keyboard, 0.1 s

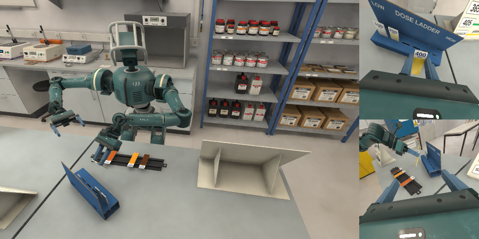R -561 583 743, 70 22 -69, -70 0 -71, 110. L -356 618 557, -42 67 -61, -87 -8 49, 29. Base. Camera 751, 1 57 82, 100 -2 0

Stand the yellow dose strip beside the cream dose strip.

L> d5 r2 s7 k4 e1 j1 x8
